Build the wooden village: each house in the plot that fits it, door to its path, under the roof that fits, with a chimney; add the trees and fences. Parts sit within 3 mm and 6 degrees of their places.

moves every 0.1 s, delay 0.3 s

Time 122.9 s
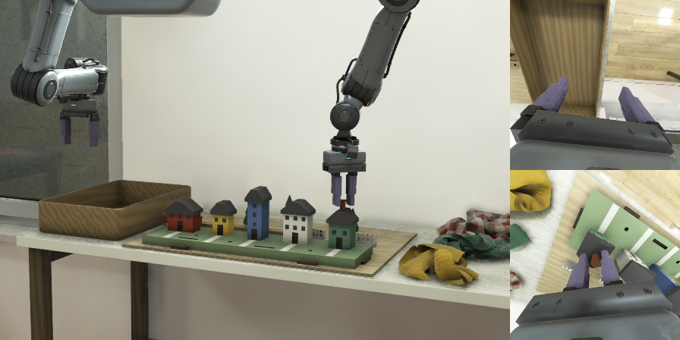C508 R557593747501600501404501473025e580464704 L376571855500600499414500550094e364523776

hold
R498489502500501500506
R495478507500502500500
R485480521500505500500
R473488535500508500500e500517519
R466497543500508500500
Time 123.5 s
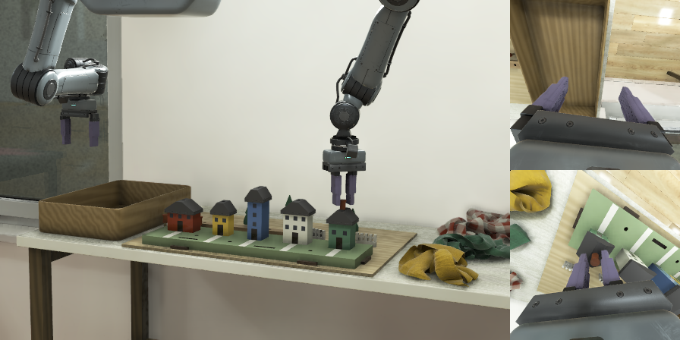C508 R557592747501600501404501473025e581463704 L376571855500600499414500550094e364523776

R467502544500508500500
R467506542499509501500
R467507543499509500500
R467508543500508500500
R467509543500508500500
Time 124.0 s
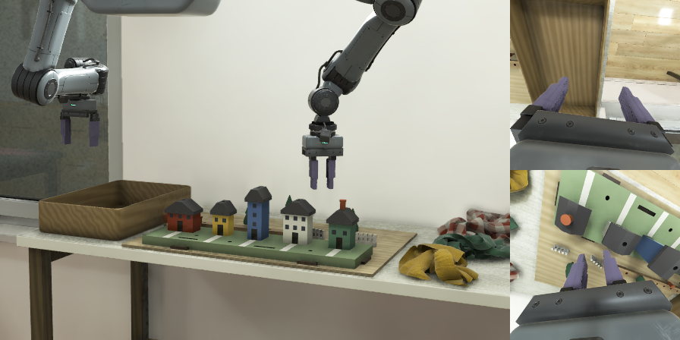C508 R543586766501600501401501486031e580473714 L376571856500600500414500550094e364523776

R467509542500509500500
R467509543500509500500e475525543
R467509542500509500500e473522543
R468510543500508500500e470520541
R467511542500508500500
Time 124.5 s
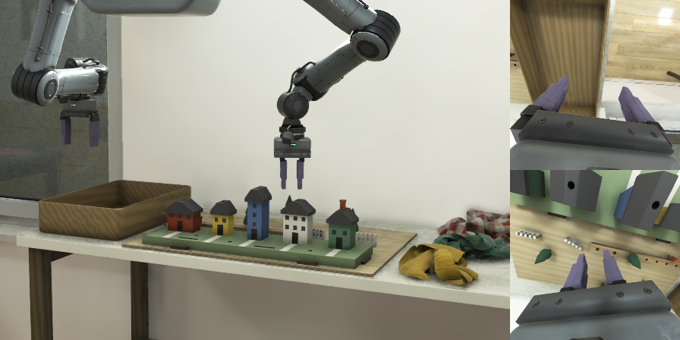C508 R526591790500600501400500503031e570492736 L376571855500600499414500550094e364522776

R468512542500509500500
R468513542500509500500
R468514541500508500500
R468516541500508500500
R469518541501509500500
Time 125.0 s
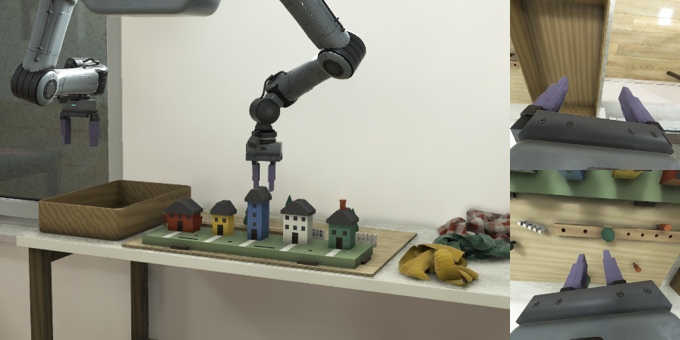C508 R508597814500600500402500519031e553503759 L376571855500600499414500550094e364523776

R470521539501509500500
R473522536500508500500
R481522525500506500500
R491519513501503500500
R499512504
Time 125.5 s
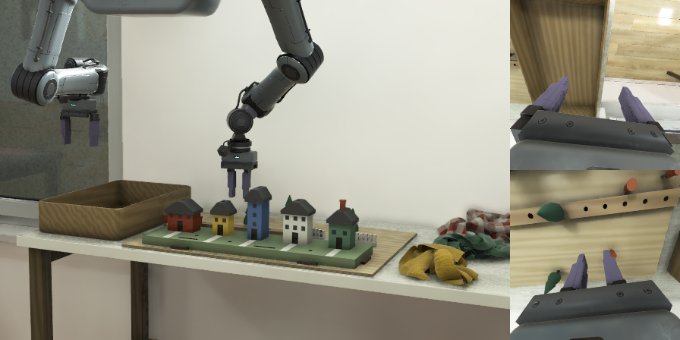C508 R491606836500600500406500535031e528506778 L376571855500600500414500550094e364523776

R501504501
hold
hold
hold
hold
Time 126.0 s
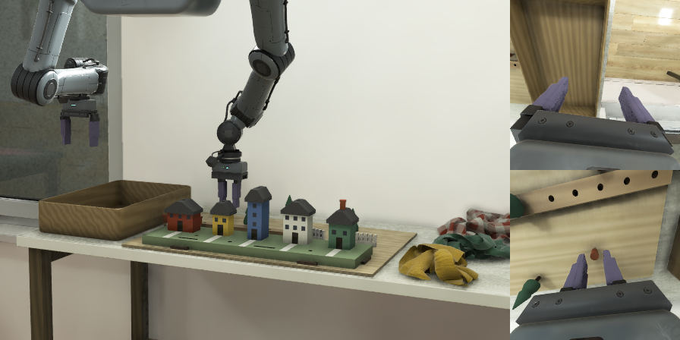C508 R486614844500600500409500541031e513504786 L376571855500600499414500550094e364523776

hold
R501507499
R501513499500500500469
R500512499
R500508500
R500504500
